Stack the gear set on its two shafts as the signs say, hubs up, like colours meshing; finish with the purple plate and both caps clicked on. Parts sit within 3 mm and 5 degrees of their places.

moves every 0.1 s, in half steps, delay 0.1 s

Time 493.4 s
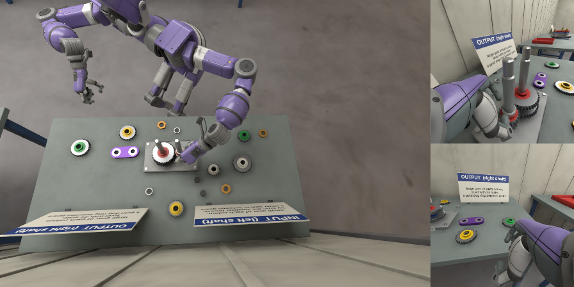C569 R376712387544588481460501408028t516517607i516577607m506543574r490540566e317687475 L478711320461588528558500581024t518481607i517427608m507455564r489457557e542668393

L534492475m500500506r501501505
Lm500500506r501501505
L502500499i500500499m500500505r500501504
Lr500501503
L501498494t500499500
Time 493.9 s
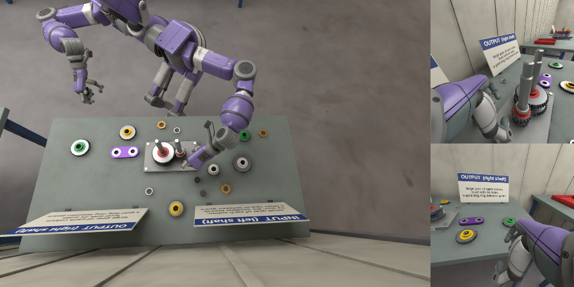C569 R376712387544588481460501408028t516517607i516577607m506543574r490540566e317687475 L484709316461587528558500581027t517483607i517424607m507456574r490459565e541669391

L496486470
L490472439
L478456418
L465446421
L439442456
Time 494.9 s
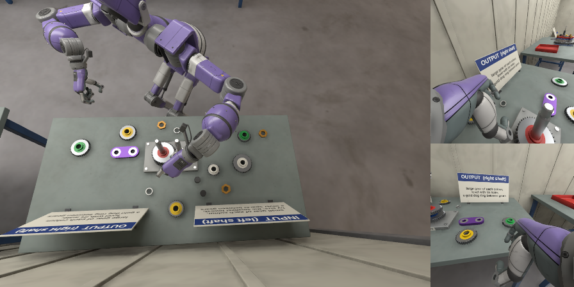C569 R376712387544588481460501408028t516517607i516577607m506543574r490540566e317687475 L463690304461588528558500581026t517482607i517424607m507456574r490459566e529672372

hold
hold
hold
B500502504
B498506511
B497510519
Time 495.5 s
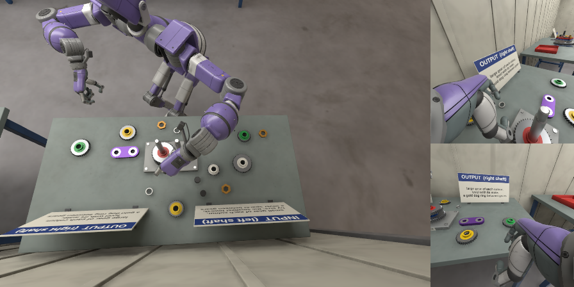C569 R376712386544588481460501408028t516517607i516577607m506543574r490540566e317687475 L464689304461588528558500582026t517482607i517424607m507456574r490459566e529672372

B495515527
L503500500 B494519534
B492523541
B491526548
B490528553
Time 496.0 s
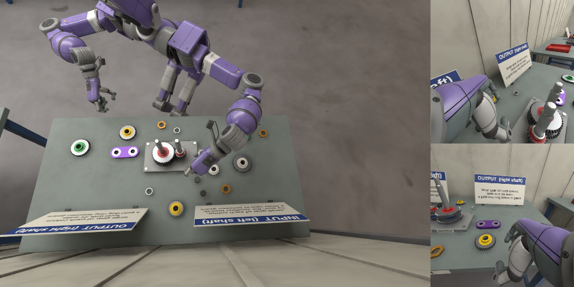C569 R396712376546588487471501404028t516517607i516577607m506543574r490540566e325687459 L492690304458588523548500588026t517482607i517424607m507456574r490459566e547672379

B489531559
B488534564
B487537568
B487538569
B486539572
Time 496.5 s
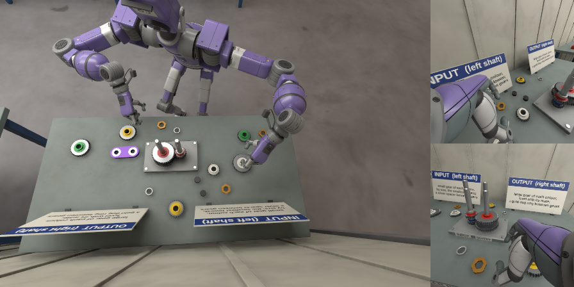C569 R436712363548588497493501400028t516517607i516577607m506543574r490540566e347687429 L545690314453587513528500596026t517482607i517424607m507456574r490459566e581672398

B485539574
B485539574
B485540575
B486538572
L498500501500502500500 B487537570
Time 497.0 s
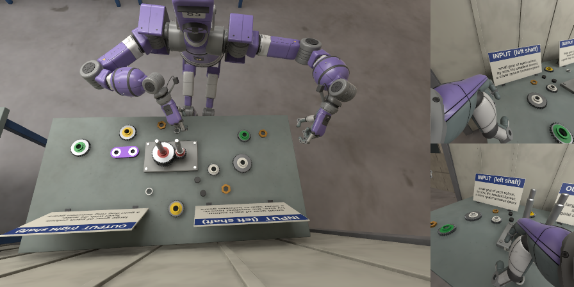C569 R485712359547588510519501402028t516517607i516577607m506543574r490540566e382687400 L604690340452587501501500600026t517482607i517424607m507456574r490459566e616672430

L498500501 B488535566
B488534564
B489532559
B490529553
B491526547
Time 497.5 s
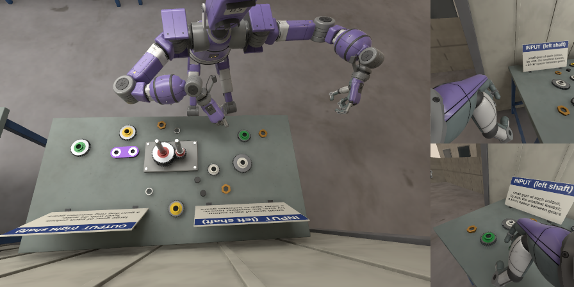C569 R527712365543588520541501409028t516517607i516577607m506543574r490540566e419687382 L647690374452587490480500598026t517482607i517424607m507456574r490459566e639672466

B492522541
B494517532
B496513525
B498510518
B499505510
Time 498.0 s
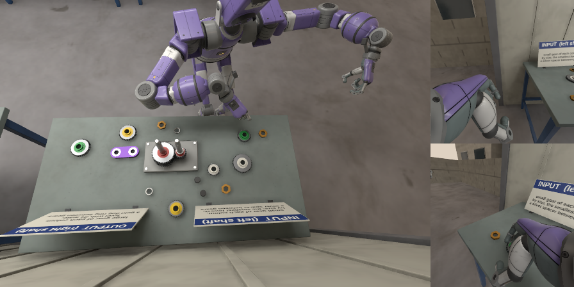C569 R550712374540588525552501415028t516517607i516577607m506543574r490540566e444687375 L667690398454587484467500594026t517482607i517424607m507456574r490459566e650672491

hold
hold
hold
hold
hold
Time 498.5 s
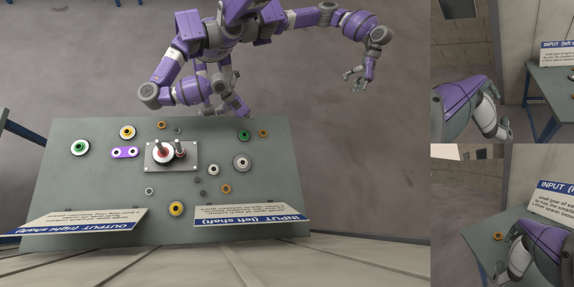C569 R551712374540588526553501415028t516517607i516577607m506543574r490540566e444687375 L668690399454587484467500594026t517482607i517424607m507456574r490459566e650672492

hold
hold
R515510483t499495504i499505505
R530520463
R544528447500498500500
R553532438
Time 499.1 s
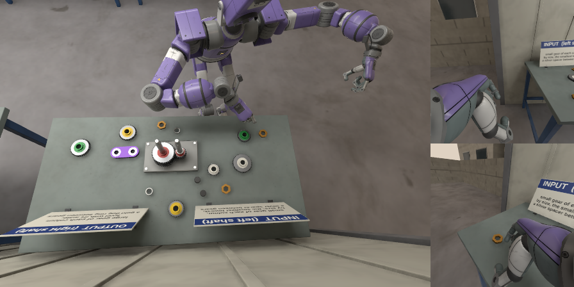C569 R555714369540588526553501415035t515513610i515581612m506543574r490540566e447689374 L668690399454587484467500594026t517482607i517424607m507456574r490459566e650672492

R557534434
R556536435499500498500
R549532443
R539524453499498498500
R522512473
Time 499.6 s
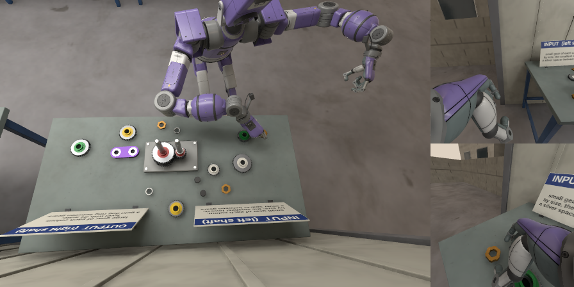C569 R569723353540588527554500416036t515512611i515582612m506543574r490540566e462694370 L668690399454588484467500594026t517482607i517424607m507456574r490459566e650672492

R508506488
hold
hold
hold
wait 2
R516518510
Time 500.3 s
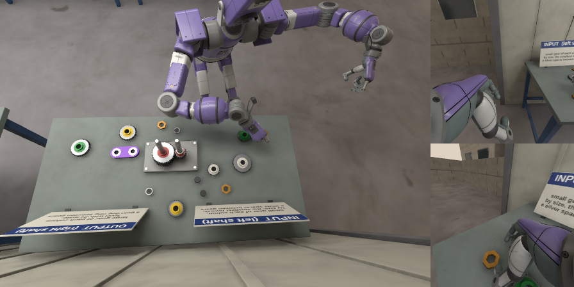C569 R570724351540588526555500416036t515512611i515582612m506543574r490540566e463694369 L668690399454587484467500594026t517482607i517424607m507456574r490459566e650672492

R530538522
R534550524502502499500
R527548517
R516542510
R507532505
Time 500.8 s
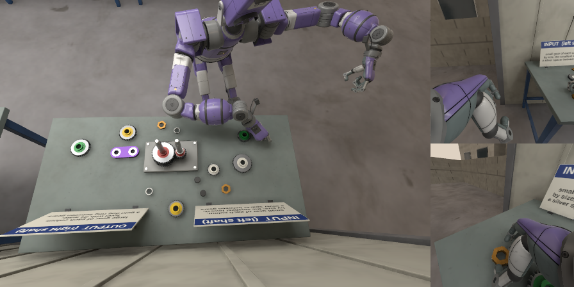C569 R577733355541587527554500416036t515512611i515582612m506543574r490540566e468701370 L668690399454587484467500594026t517482607i517424607m507456574r490459566e650672492

R500518500
Rt499500501
hold
Ri499500501
Rt499503497i500497496
Rt500509496i501491496
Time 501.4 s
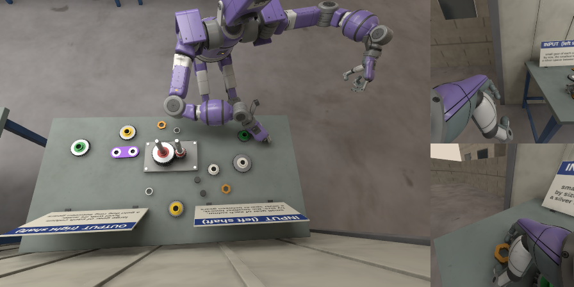C569 R577735356542587526554500416034t517513609i516581610m506543574r490540566e468702371 L668690399454587484467500594026t517482607i517424607m507456574r490459566e650672492

Rt500512497i501488497
Rt500511499i501489500
Rt499504499i500499499
Rt500506498i501494497m500500498r500500498
Rt500511496i502489495m500500497r500500497
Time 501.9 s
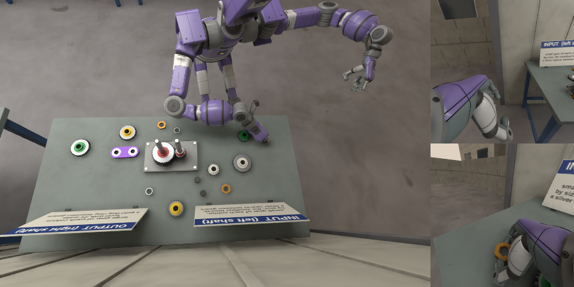C569 R577736356541587526554500416024t517520607i517573607m506543573r490540565e468702371 L668690399454587484467500594026t517482607i517424607m507456574r490459566e650672492

Rt500513496i502487495m500500497r500500497
Rt500514496i502486495m500500497r500500497
Rt500515496m500500497r500500497
Rm500500497r500500497
Rm500500497r500501497
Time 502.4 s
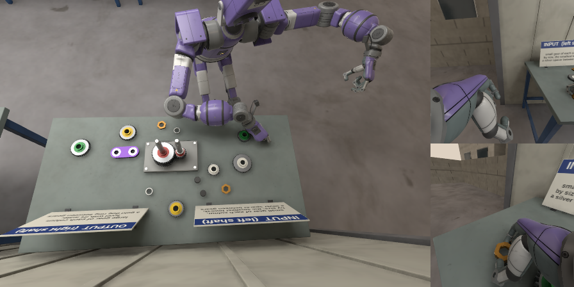C569 R577736356541587526554500416023t517520606i517573607m506544568r490540560e468702371 L668690399454587484467500594026t517482607i517424607m507456574r490459566e650672492

hold
R499504498m500500497r500501498
R499492498
R499478498m500501498r500501498
R493458498t500513496i502487496
R485448497500502500500t500509498i501491498m500501499r500501499e485466491
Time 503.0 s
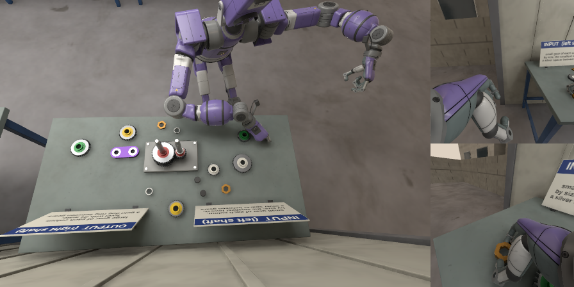C569 R577734356541587527554500416024t517520607i517573607m506544563r490542557e468700370 L668690399454587484467500594026t517482607i517424607m507456574r490459566e650672492

R468440492500504500500t500508498i501492498
R452438487500506500500t501509497i502491497
R432438482500510500500t501511497i502489496
R420440480500512500500t501512496i502488495
R410442477500514500500t501514496i502486495
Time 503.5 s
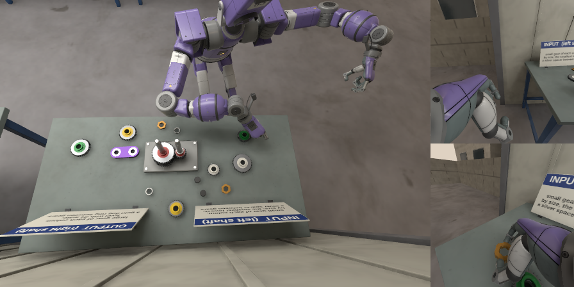C569 R565718352543587524549500413024t517520607i517573608m506545563r490543556e456691371 L668690399454587484467500594026t517482607i517424607m507456574r490459566e650672492

R407442477500514500500t501515495i502485494
R404442477501514502500
R404444477501514502500
R406446475500514500500
R403444475500514500500
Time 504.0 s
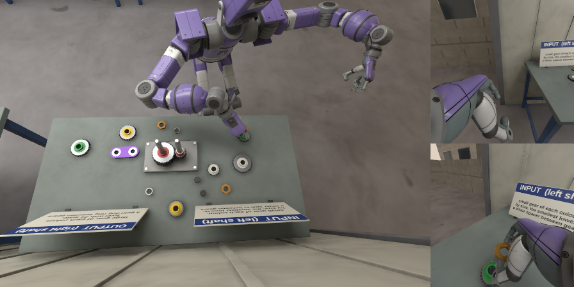C569 R544705347545587519538500408024t517520607i517573608m506545563r490543556e441684377 L668690399454587484467500594026t517482607i517424607m507456574r490459566e650672492

R404444477500514500500
R406444475501514502500
R404442477501514502500e454466545
R403442475500514500500
R403444475500516500500
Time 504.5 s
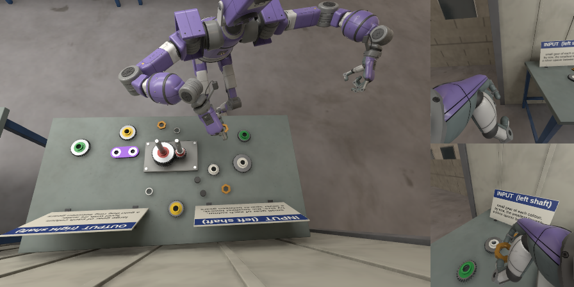C569 R519691340547587513526500403024t517520607i517573608m506545563r490543556e426677388 L668690399454587484467500594026t517482607i517424607m507456574r490459566e650671492

R404446477500516500500
R402446476500518500500
R402452476498518501500
R398462474500518503500
R398474474501516502500
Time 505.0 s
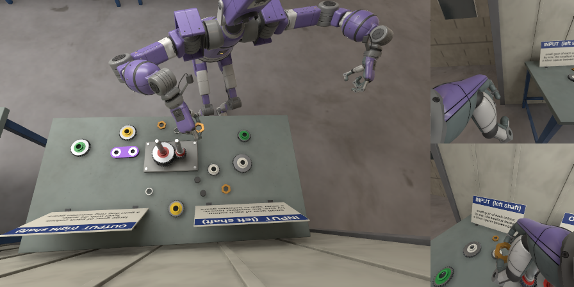C569 R491676333549587504510500400024t517520607i517573608m506545563r490543556e416672400 L668690399454587484467500594026t517482607i517424607m507456574r490459566e650671492

R392488471500514500500
R394502472500512500500
R394514472500512500500
R403520475500512500500
R416522478498512501500
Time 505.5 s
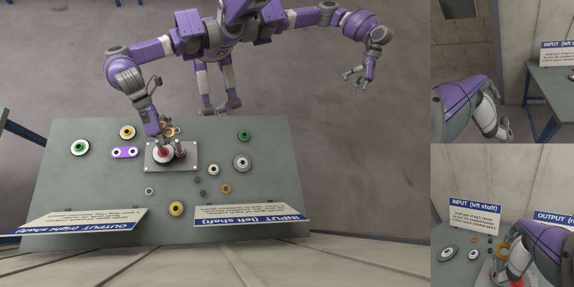C569 R464675326549587499498500400024t517520607i517573608m506545563r490543556e411671410 L668690399454587484467500594026t517482607i517424607m507456574r490459566e650671492

R433520484500510503500
R456514489
R475508494500504500500
R490504497
hold
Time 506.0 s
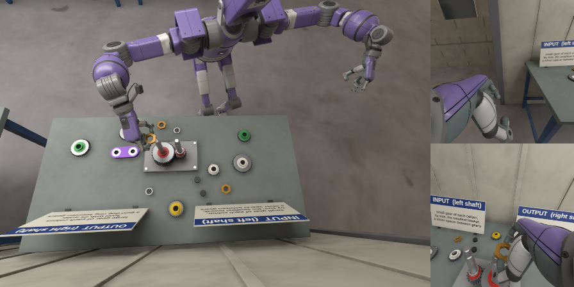C569 R452679322549587496492500400024t517520607i517573608m506545563r490543556e410671413 L668690399454587484467500594026t517482607i517424607m507456574r490459566e650671492

R499500498
hold
R500500500
hold
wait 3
R510502500
